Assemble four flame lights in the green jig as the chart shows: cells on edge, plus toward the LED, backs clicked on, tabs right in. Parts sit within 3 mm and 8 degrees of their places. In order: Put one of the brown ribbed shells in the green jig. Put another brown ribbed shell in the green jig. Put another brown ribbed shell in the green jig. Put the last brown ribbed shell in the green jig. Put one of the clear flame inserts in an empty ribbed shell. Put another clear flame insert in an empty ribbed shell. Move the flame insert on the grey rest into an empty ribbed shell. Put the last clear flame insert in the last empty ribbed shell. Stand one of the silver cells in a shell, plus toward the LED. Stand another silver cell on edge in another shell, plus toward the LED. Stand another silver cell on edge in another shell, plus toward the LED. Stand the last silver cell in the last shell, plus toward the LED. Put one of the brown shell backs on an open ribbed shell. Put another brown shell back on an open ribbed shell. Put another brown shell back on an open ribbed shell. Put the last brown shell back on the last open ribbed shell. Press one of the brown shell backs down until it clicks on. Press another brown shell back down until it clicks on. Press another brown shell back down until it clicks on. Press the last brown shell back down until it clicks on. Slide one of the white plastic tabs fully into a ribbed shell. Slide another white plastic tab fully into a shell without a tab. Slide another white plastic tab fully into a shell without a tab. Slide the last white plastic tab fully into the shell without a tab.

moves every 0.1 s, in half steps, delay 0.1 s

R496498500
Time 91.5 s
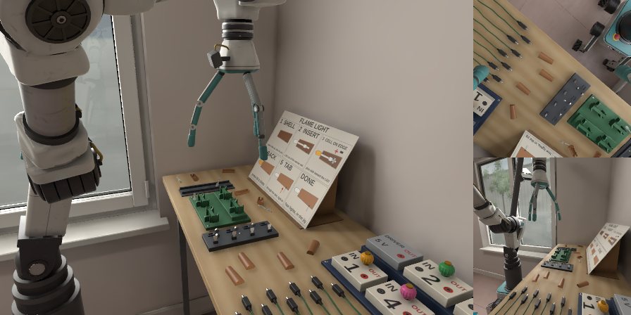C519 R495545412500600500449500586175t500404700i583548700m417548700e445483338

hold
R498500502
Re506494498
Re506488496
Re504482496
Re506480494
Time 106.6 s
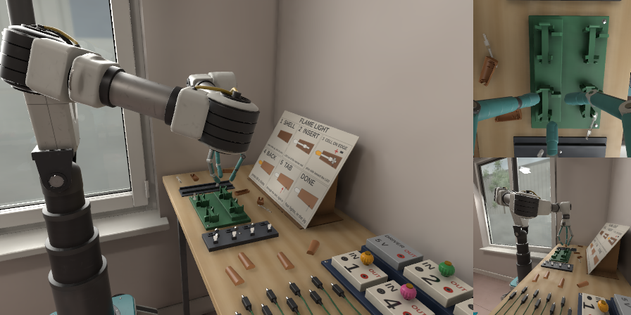C519 R485596486500600500401500515037t500475700i521512699m479512699e490530395

hold
hold
R498500502
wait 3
R506500501502518500500
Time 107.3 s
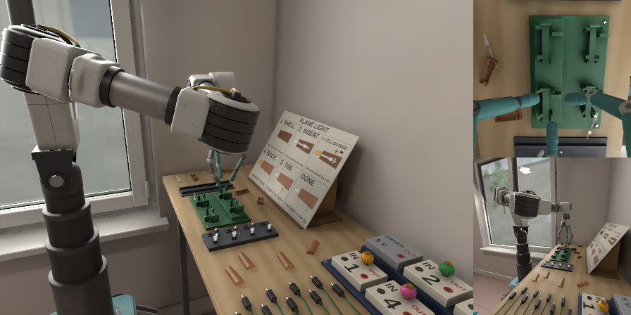C519 R485596486500600500401500515037t500475700i521512699m479512699e490530395

R514504502504536501500
R524508501508562503500
R531512502511578505500
R536514501511590507500
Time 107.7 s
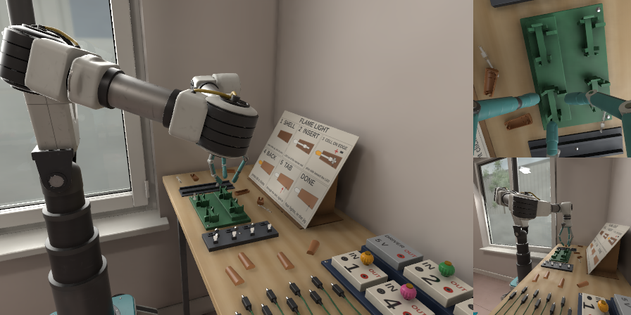C519 R488597487499600503408498538037t500475700i521512699m479512699e489532394

R537514503511594509500
R539514503509596509500
R539514503509598511500
R539516503510596513500
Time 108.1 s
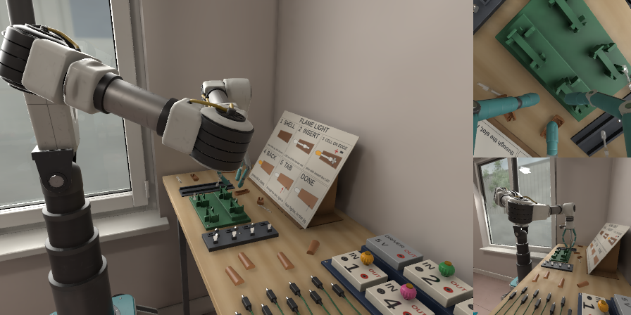C519 R495600488498599510443490582037t500475700i521512699m479512699e487536390

R539516503510596515500
R539516503510596517500
R539514503511596519500
R539514503509596521500e486520484
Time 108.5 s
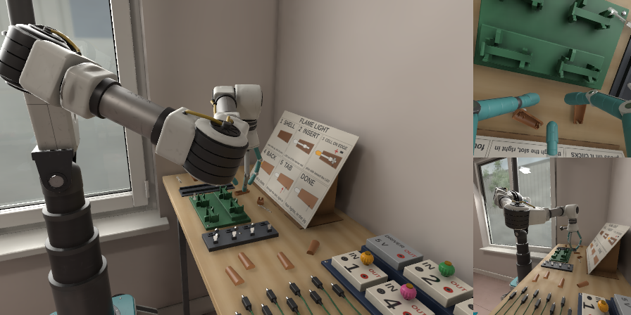C519 R502603489496598518499482598037t500475700i521512699m479512699e484541387

R539514503509594523500
R537516503507594525500
R537516503507594525500
R537516503508592527500
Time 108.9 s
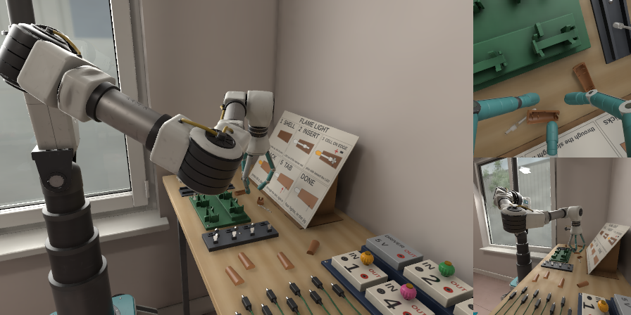C519 R509606489495597525554481582037t500475700i521512699m479512699e482545385

R537514503508586527500
R531510502507572523500
R523508503505556520500
R512504502502534512500
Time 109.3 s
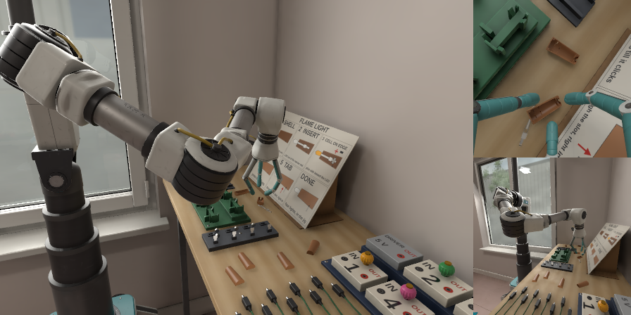C519 R515609490494594532589490545037t500475700i521512699m479512699e479550385

hold
R498500502500504500500
hold
R496498501
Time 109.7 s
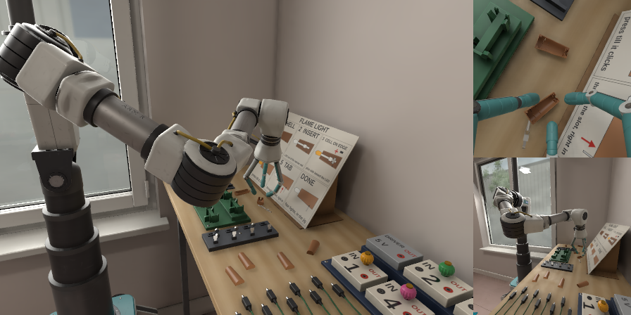C519 R516609491494594534593494535037t500475700i521512699m479512699e479551385

R496500501
R496512499502500500500
R496526499506498497500
R496534499
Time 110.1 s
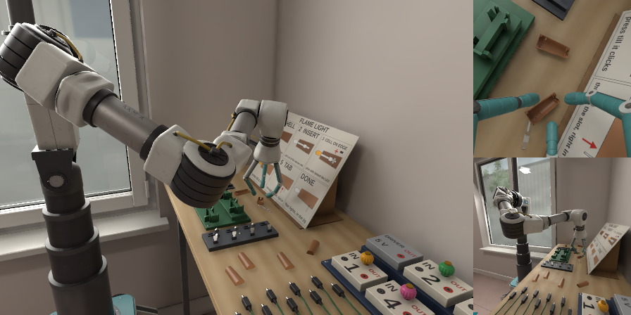C519 R516611490494594534593493535037t500475700i521512699m479512699e478551385

R496534499504498498500
R496522501
R498510500502500500500
hold
